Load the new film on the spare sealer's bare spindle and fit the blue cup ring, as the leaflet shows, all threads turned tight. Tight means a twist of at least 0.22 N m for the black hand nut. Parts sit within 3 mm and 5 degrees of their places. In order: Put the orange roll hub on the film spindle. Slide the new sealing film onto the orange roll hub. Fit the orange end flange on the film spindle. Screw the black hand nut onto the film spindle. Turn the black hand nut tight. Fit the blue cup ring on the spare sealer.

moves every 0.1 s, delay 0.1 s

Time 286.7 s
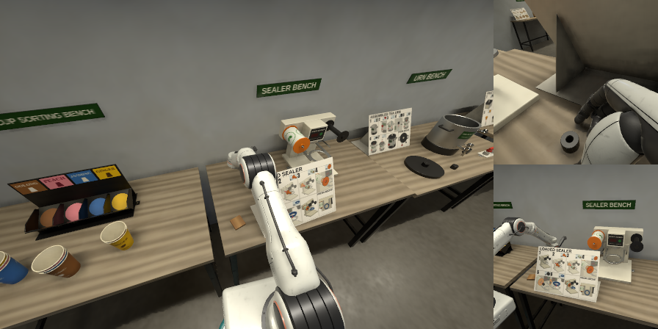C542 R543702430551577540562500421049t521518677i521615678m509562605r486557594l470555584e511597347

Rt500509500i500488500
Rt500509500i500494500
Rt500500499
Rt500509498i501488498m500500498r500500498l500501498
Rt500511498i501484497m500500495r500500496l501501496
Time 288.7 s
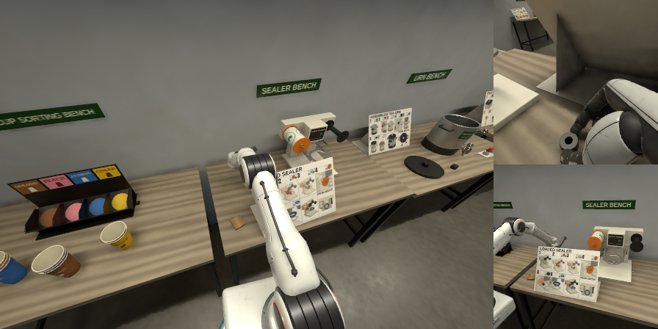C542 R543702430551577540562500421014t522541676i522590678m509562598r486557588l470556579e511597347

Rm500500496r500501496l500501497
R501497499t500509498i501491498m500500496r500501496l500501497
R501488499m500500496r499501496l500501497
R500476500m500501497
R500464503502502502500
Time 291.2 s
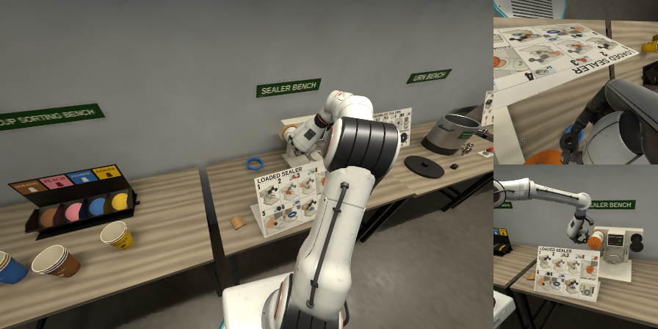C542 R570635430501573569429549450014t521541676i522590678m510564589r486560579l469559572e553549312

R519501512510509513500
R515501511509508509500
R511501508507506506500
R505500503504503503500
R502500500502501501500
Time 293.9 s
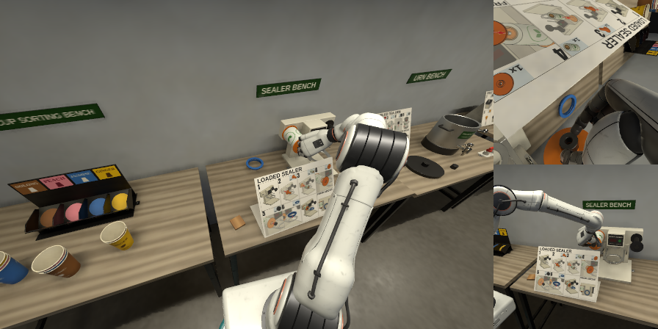C542 R579645441497559581413538469014t522541676i522589678m510564589r486560579l469559572e562555316

hold
R500499500498500506500
R501498501496500513500
R502499501495500516500
R502499501495500517500
R501500501496500517500
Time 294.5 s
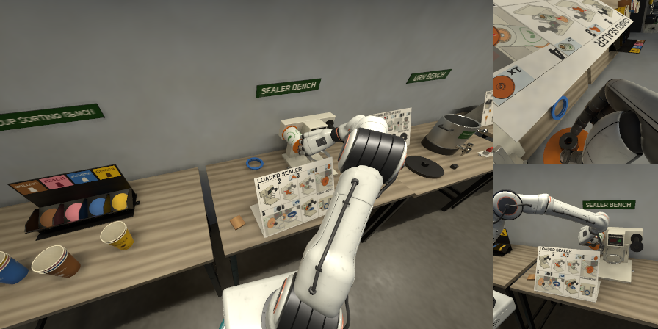C542 R579644441488562577408523467014t522541676i522589678m510564589r486560579l469559572e566560320

R501500500496499516500
R500500498497499510500
R499500497499500504500
R498500496
hold
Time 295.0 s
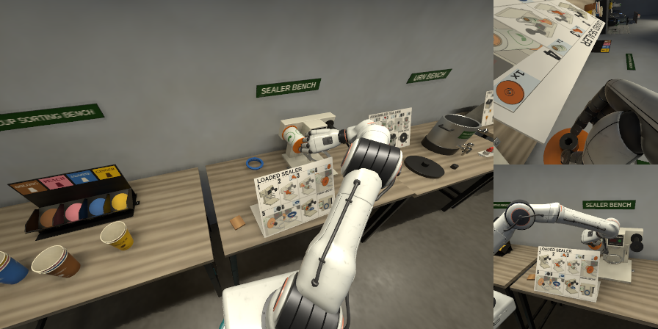C542 R579644440474563573406501466015t521540676i522589678m510564589r486560579l469559572e573569325

hold
R499499499500500500500
hold
R499499498
hold
R499499499
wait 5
Rt503510498r499501500
hold
hold
Rt502505499i501496499
Rt500501500i500499500r501500500l499500500
Rt500499500i500501500
Rt500498500i500501500
Rt500498500i500502500
Rt500497500i500503500r499500500l501500500
Rt501492500i500510500m500500503r500498503l502498503
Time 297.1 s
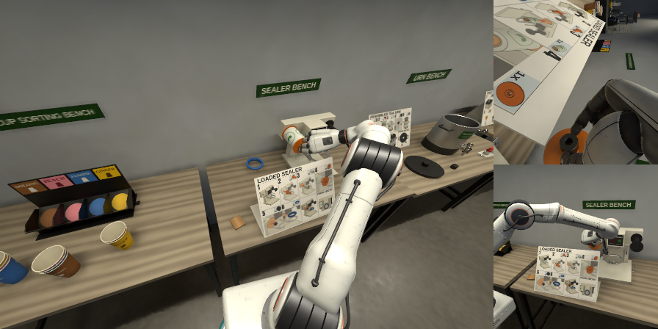C542 R579644441475563573406501467018t520538676i522591678m510564589r486560580l468559572e573569325

Rt501488500i500514500m499498510r499499505l501499505
Rt501491500m499499508r500496507l501499506
Rm499500509r500498509l501499503
Rm500500508l502497505
Rr500501505l501498504
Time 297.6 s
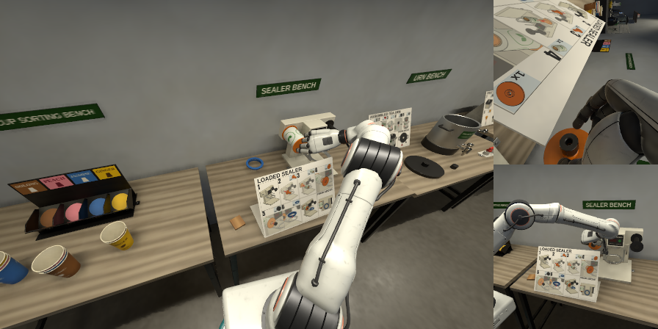C542 R579645441474563573406501467036t521527676i522605678m509563598r486557587l469557578e573569325

R501502501m500500503r500500503l501499505
R504509507m500500501r500500502
R509510510m500500501l500500502
R514502508l500500501
R514492504501500500500
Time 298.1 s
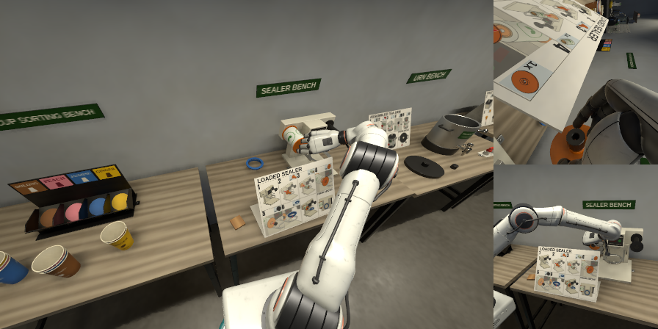C542 R581648444474564573406500466036t521526676i522606678m509562605r486557593l470555584e575574328

R508488501
R504486500i499494499
R505485500i499490499
R510488502i500488499
R515493503i501487499
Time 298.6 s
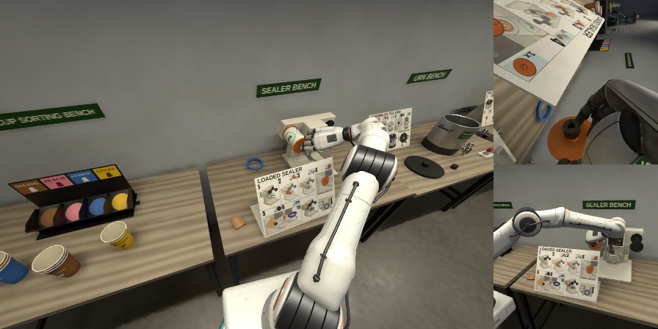C542 R585643445474563573406500466040t521526676i521614678m509562605r486557594l470555584e577577328

R514493503i502486499
R509488501i502484499
R495488497i503487499
R475496491i501499500
R468510490i500506500
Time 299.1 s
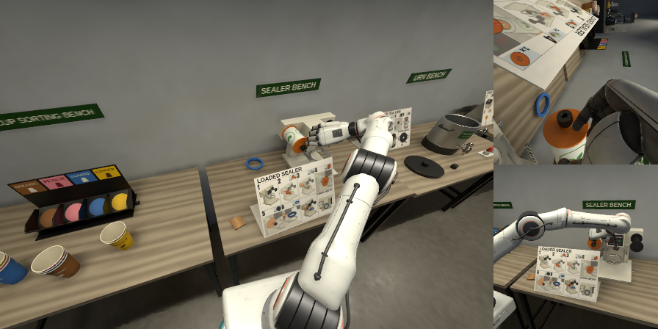C542 R589637446474563573406500466033t521526676i522599677m509562605r486557594l470555584e578579329

R481527493i499507501
R500531498
R512515502
R514497503
R508488501
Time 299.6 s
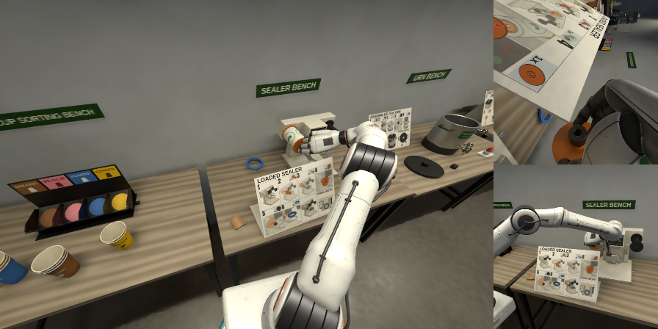C542 R583648444474563573406500466037t521527676i522607678m509562605r486557594l470555584e576575328

R504485500
R506485500i500490499
R510488501i500489498
R514493503i501487498
R515493504i501486498
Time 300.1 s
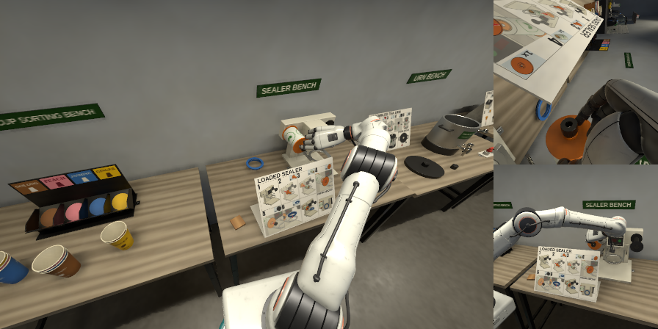C542 R586642445474563573406500466040t521526676i520614678m509562605r486557594l470555584e578577329

R510488502i502485499
R497488497i503487499
R477495491i501498500
R468509489i500505501
R480526493i499507501
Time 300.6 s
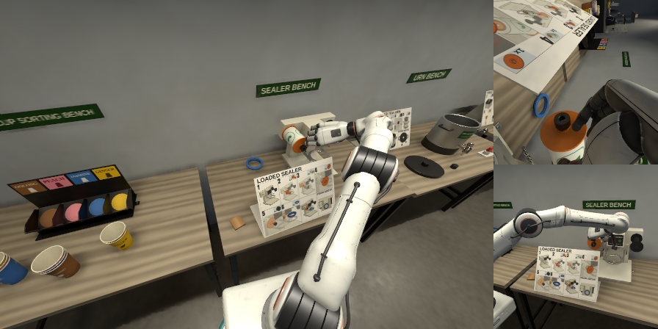C542 R586638445474563573406500466033t521526676i522599677m509562605r486557594l470555584e576575328

R498532498
R510518502
R514498503
R509487501
R505485500
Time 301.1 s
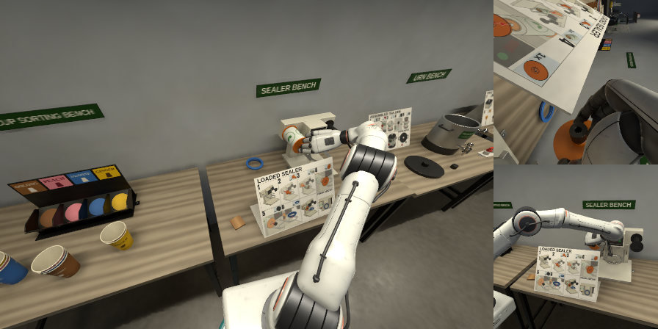C542 R584647445474563573406500466039t521526676i522611678m509562605r486557594l470555584e577576328

R506485500i500491499
R509489501i500489499
R514492503i501487499
R515493503i501485499
R510489501i502484499
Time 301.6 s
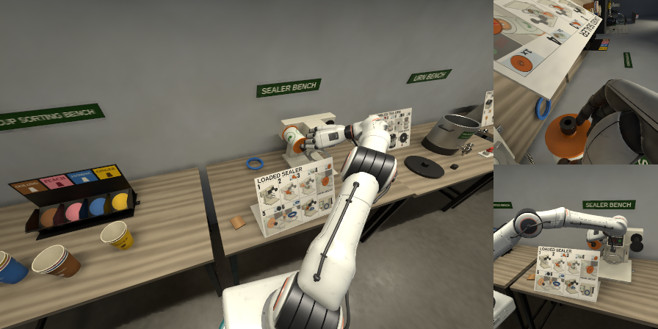C542 R588641446473563573406500466041t521526676i520614678m509562605r486557594l470555584e578579329

R499488498i503485499
R480494492i502494499
R468506489i500504500
R478524492i499508501
R496533497
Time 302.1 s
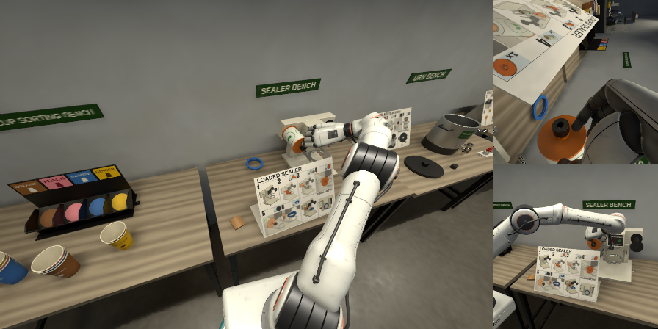C542 R582639444474563573406500466033t521526676i522599677m509562605r486557594l470555584e575572327

R510519502
R514499503
R509488501
R505486500
R505485500i500491499
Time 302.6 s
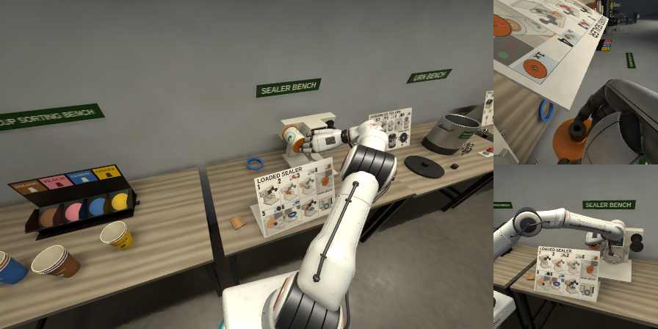C542 R585646445474563573406500466040t521526676i521613679m509562605r486557594l470555584e577577328

R508488501i500489499
R513492503i501487499
R516494503i501486499
R511489502i502484498
R501487499i503484498
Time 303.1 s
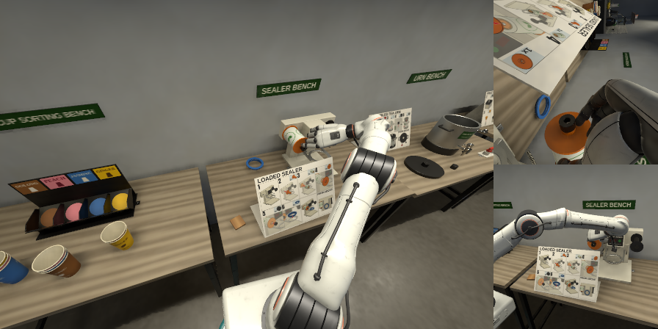C542 R589640446473563573406500466040t521526676i519612678m509562605r486557594l470555584e579580330

R481494494i502493499
R467504489i500504501
R471515490i499508501
R485521493i499507501
R495515496
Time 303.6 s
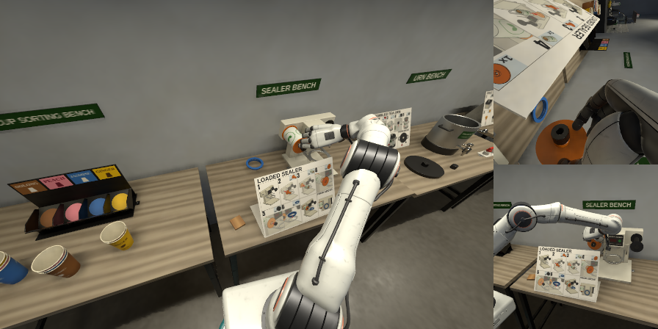C542 R580641444475563574406501467035t521526676i522603677m509562605r486557594l470555584e574571326

hold
hold
hold
R504506501
R509512503
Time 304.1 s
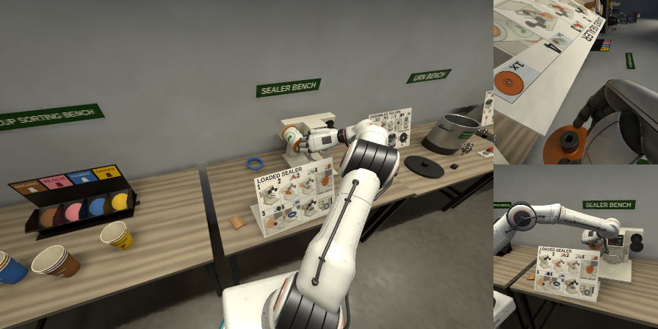C542 R579645443474563573406501466036t521527676i522606678m509562605r486557594l470555584e573571326

R514506503
R515495503
R510489502
R505486501i500495500
R504485500i500491499
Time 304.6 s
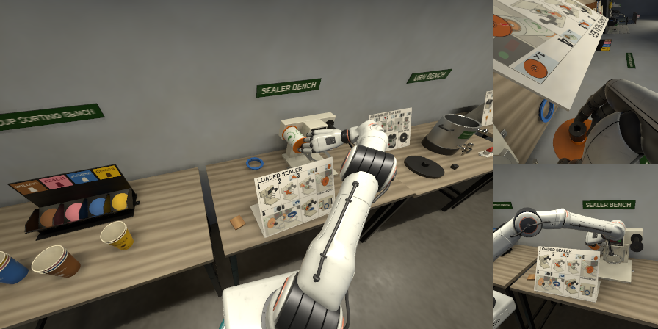C542 R585646445474563573406500466040t521526676i522614678m509562605r486557594l470555584e577577329

R507487501i500488499
R513491503i500486499
R516494504i501485499
R512490502i502484499
R501487499i503484498
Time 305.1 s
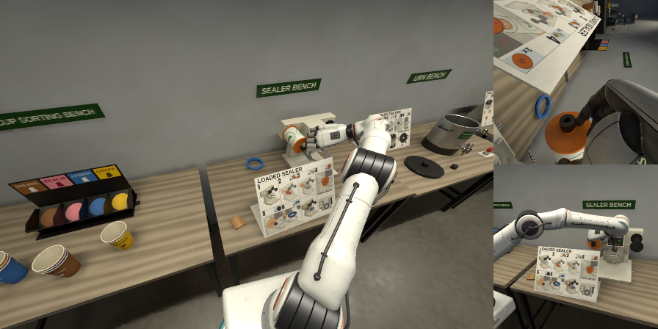C542 R589640447473563573406500466040t521526676i519612678m509562605r486557594l470555584e579580330

R483493494i502491499
R468504490i500504500
R474521491i499508501
R493532495i499507501
R508523500
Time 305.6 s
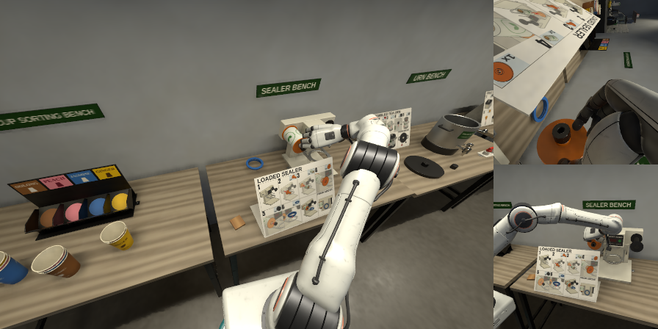C542 R581641444475563573406501467035t521527676i522603677m509562605r486557594l470555584e575572327

R515503503
R511489502
R505486501
R504485500i500491499
R507487501i500488499
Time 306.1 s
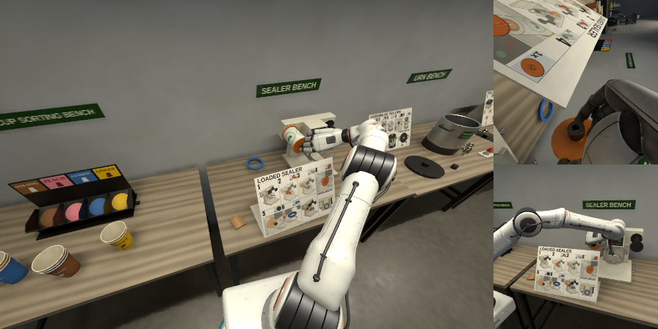C542 R585645445474563573406500466040t521526676i521614678m509562605r486557594l470555584e577577329

R513491503i501487499
R516493504i501485499
R512490502i502484499
R504486500i503484499
R486492495i503488498
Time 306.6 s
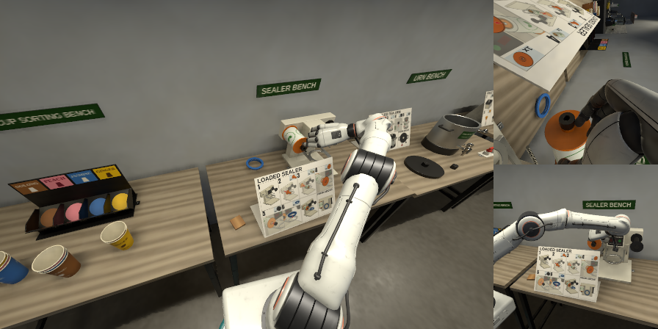C542 R590639447473563573406499466037t521526676i520608678m509562605r486557594l470555584e579581330

R468502489i500503500
R472519490i499507501
R490533495i499508501
R507526500
R515504503
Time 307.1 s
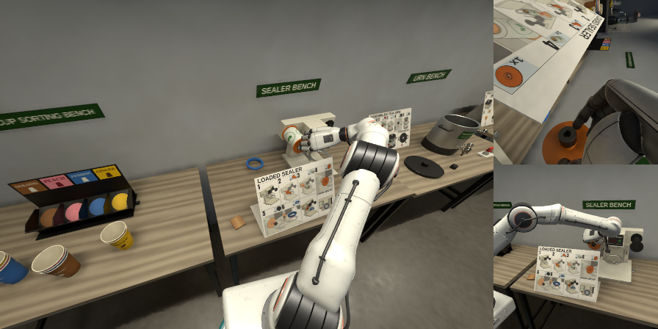C542 R581645444475563573406501467035t521527676i522604678m509562605r486557594l470555584e575573327

R512489502
R505486500
R504485500i499491500
R507486501i500489499
R512491502i500487499
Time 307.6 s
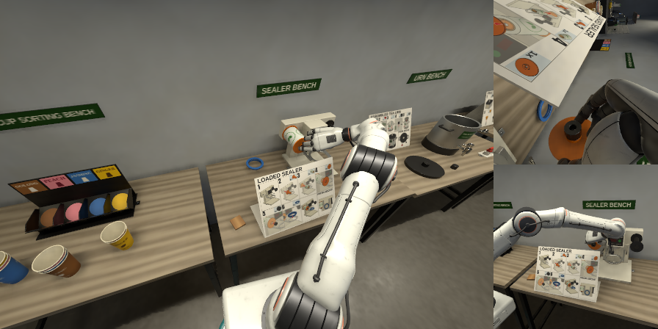C542 R585644445474563573406500466040t521526676i521614678m509562605r486557594l470555584e577576328

R516494504i501485499
R513491503i502484499
R505486501i503484499
R487491495i503487499
R469501489i500502500
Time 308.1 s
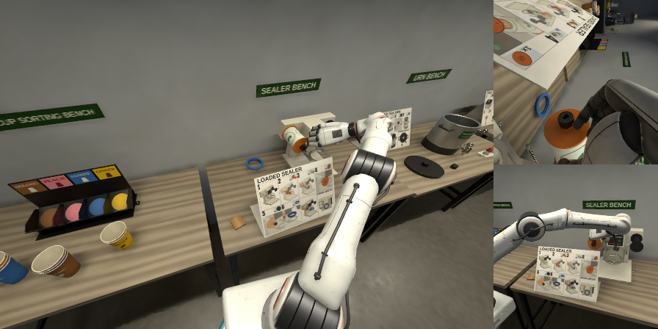C542 R590638447473563573406500466034t521526676i522601677m509562605r486557594l470555584e579581330

R472517490i499507501
R489532495i499508501
R506527500
R514507503
R512490502
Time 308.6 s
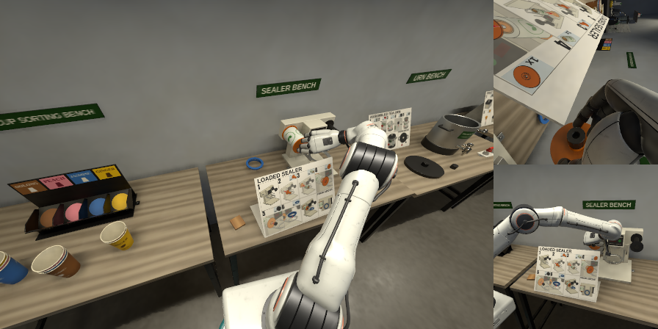C542 R582648444474563573406500467036t521527676i521605678m509562605r486557594l470555584e575574328

R506486500
R504485500i500492499
R507486501i500489499
R512490502i500487498
R516493503i501485498
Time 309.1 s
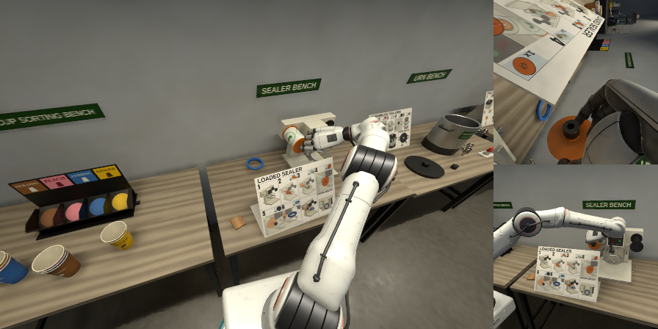C542 R586643445474563573406500466041t521526676i521615679m509562605r486557594l470555584e577577329

R514491503i502483498
R506486501i503484499
R489490495i503485499
R470500490i500501501
R468511489i499507501
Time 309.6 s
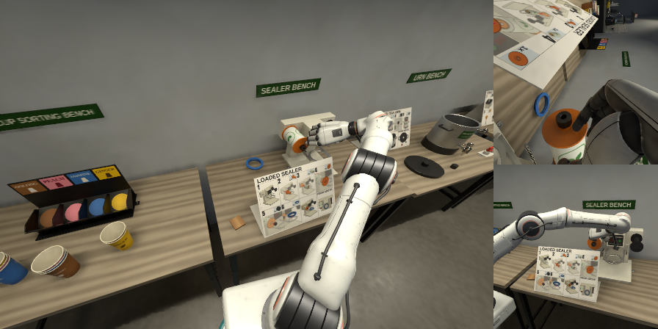C542 R588637446474563573406500466032t521526676i522598677m509562605r486557594l470555584e578578328

R480520492i499508501
R492518496
R497508498i500502500
Ri500501500
hold
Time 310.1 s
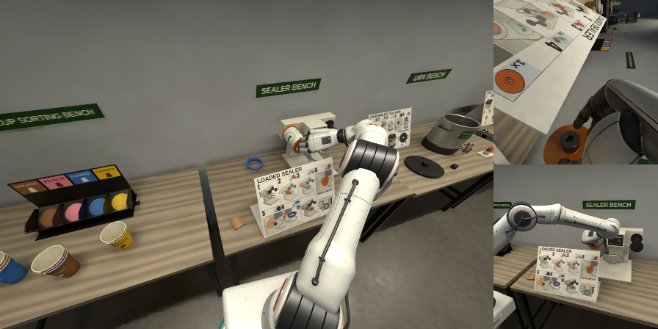C542 R579645443474563573406501467036t521527676i521605678m509562605r486557594l470555584e573571326

hold
hold
R504506500
R510511502
R515506503
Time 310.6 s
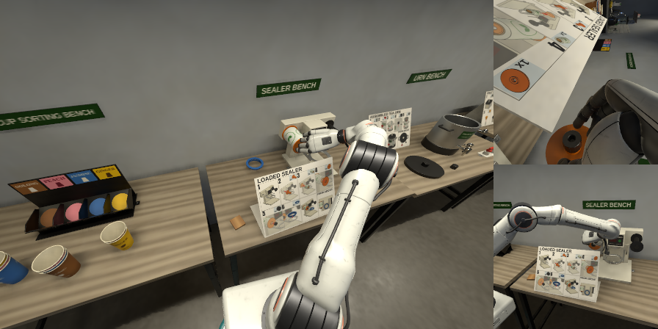C542 R580647444474563573406500466036t521526676i521606678m509562605r486557594l470555584e574572327

R515495503
R510489502
R505486501
R505485500i500491499
R508486501i500488499
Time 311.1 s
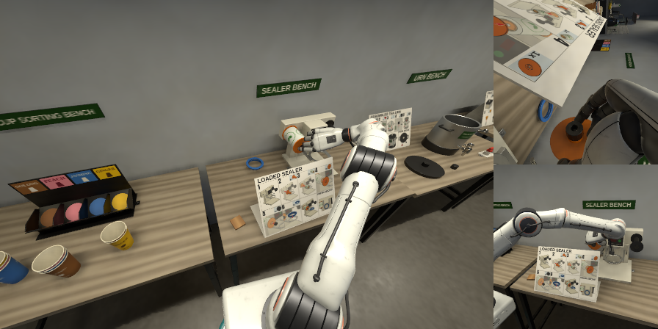C542 R585644445474563573406500466041t521526676i521615678m509562605r486557594l470555584e577577329

R513491503i500486499
R516494504i501484499
R511490502i502483499
R501487500i504483499
R482493494i502492499
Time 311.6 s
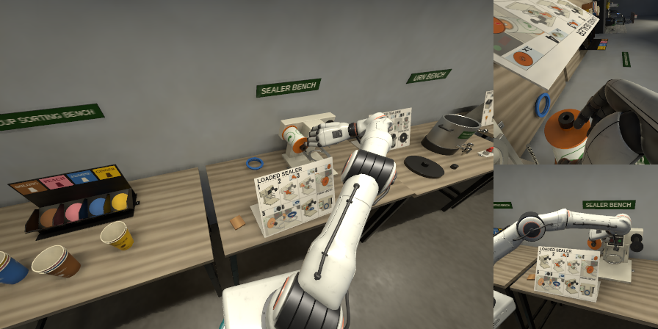C542 R590638447473563573406500466034t521526676i521601677m509562605r486557594l470555584e579581330

R467505489i500504500
R475522491i499508501
R494533496
R509522501
R514501503i500502500
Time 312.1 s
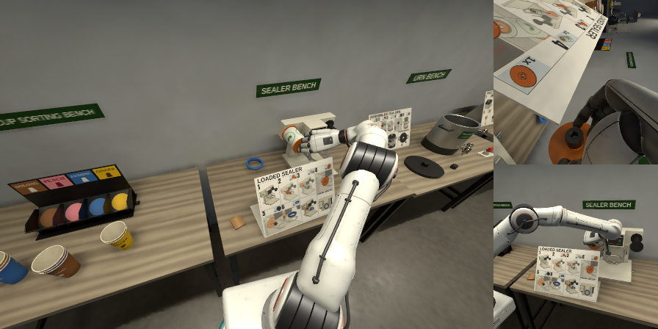C542 R582648444474563573406500466036t521527676i522605678m509562605r486557594l470555584e575573327

R511488501
R505485500i500495499
R505484500i499490499
R508487501i499487499
R513492503i500486499
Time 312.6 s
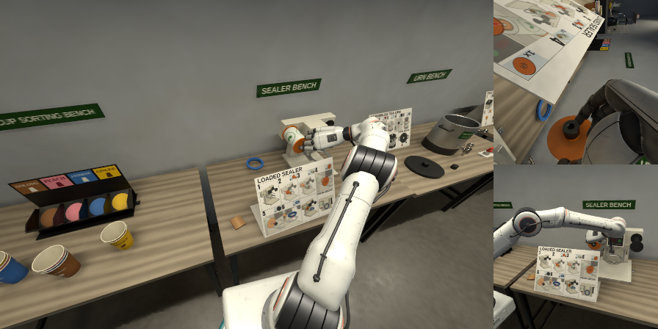C542 R586643445474563573406500466041t521526676i520615678m509562605r486557594l470555584e577577329

R516494504i502485499
R511490502i503483499
R501487499i503484499
R483493494i502491499
R468505489i500505500
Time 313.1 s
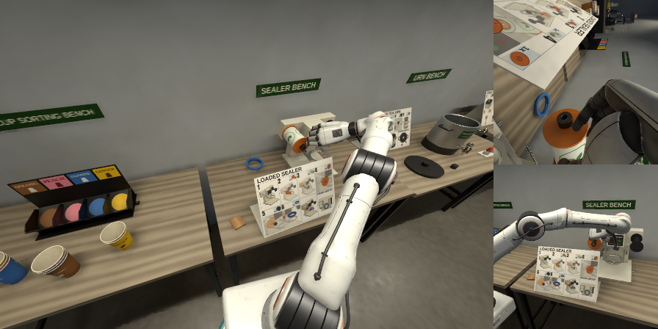C542 R589637446474563573406500466033t521526676i522598677m509562605r486557594l470555584e579580329

R474523491i499508501
R494532496
R509521501
R515501503i500501500
R510489501
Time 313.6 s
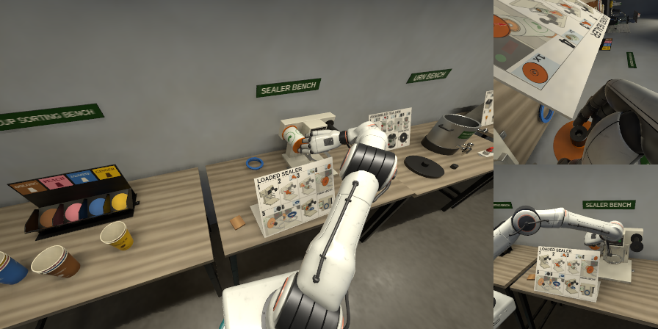C542 R584648445474563573406500466038t521527676i521609678m509562605r486557594l470555584e576575328

R505486500
R505484500i500490499
R508486501i500488499
R513492503i500486499
R516495504i501485498
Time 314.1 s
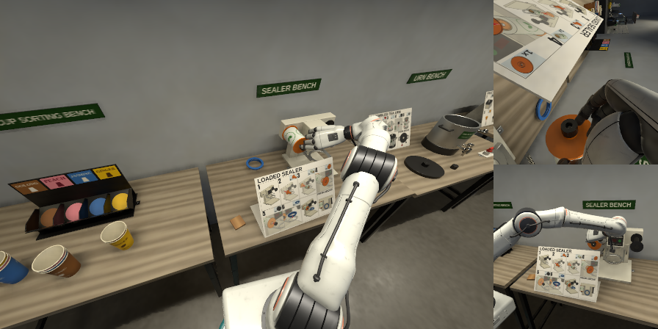C542 R587641446474563573406500466041t521526676i520614678m509562605r486557594l470555584e578577329

R512490502i502483498
R502486500i503483498
R483493494i502492500
R467505489i500505501
R475522491i499508501
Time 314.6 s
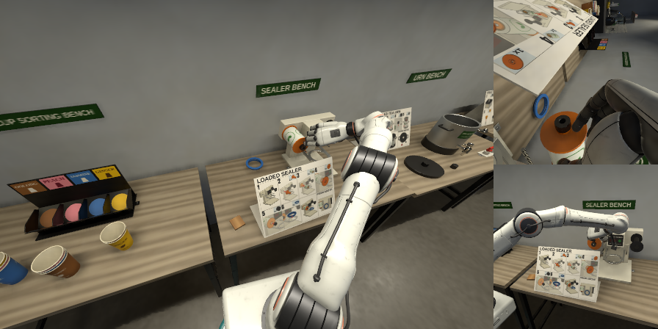C542 R585638445474563573406500466033t521526676i522598677m509562605r486557594l470555584e577577328

R494532496
R509522501
R515501503
R511488501
R505485500i500494500
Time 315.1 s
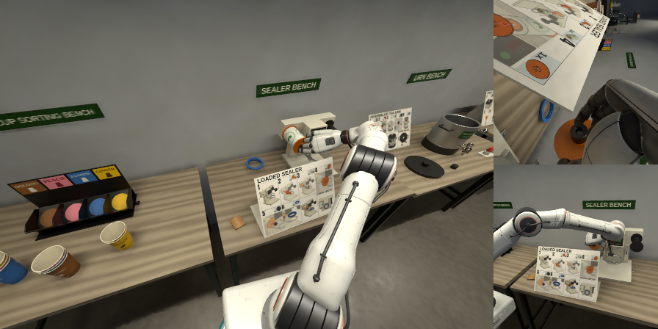C542 R585647445474563573406500466040t521526676i521613678m509562605r486557594l470555584e577577328

R505484500i500490500
R508484501i500487499
R513490502i501486499
R516493504i501482498
R512490502i502481498
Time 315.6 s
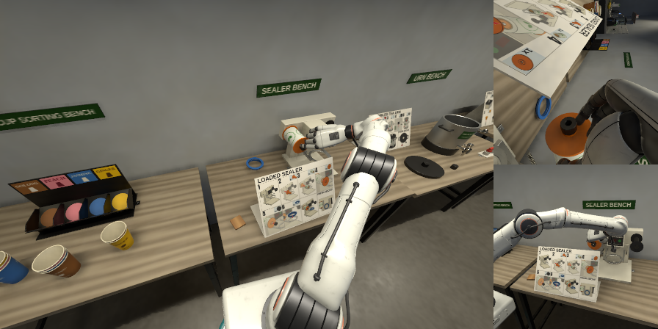C542 R588641446473563573406500466042t521526676i520617678m509562605r486557594l470555584e578578329

R505484500i503479498
R490487496502501493500i503485499
R476492492504500487500i500504501
R469498489505500483500i499509501
R473510489506500478500i499510501
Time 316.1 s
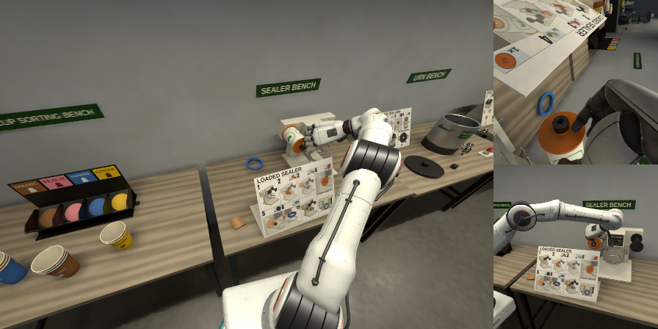C542 R584636445482563576407513467033t521526676i522599677m509562605r486557594l470555584e574570326

R478518491508500474500
R488519494508500475500
R497515496506500479500
R501508498502500488500
hold
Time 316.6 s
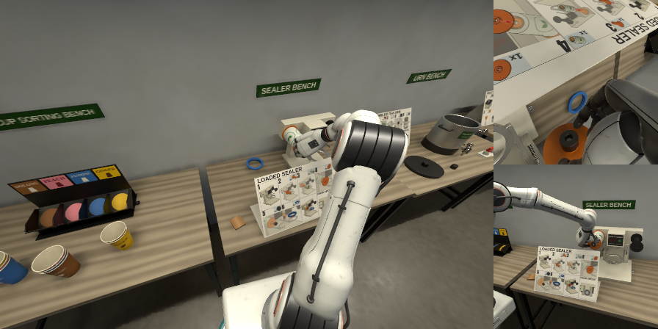C542 R578645443507554584421554472036t521526676i522606678m509562605r486557594l470555584e558552314

hold
hold
Rt500504500i500497500
Rt500506500i500496500
Ri500496500
Rt500504500i499496500
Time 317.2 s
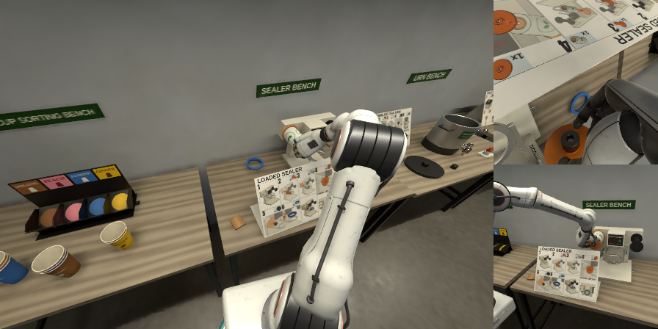C542 R579645443507554584421554471032t521530676i522604678m509562605r486557594l470555584e557551314

Rt500504500i499496500
Ri500495500
Rt500503500i500495500
Rt500503500i500495500
Rt500503500i500495500
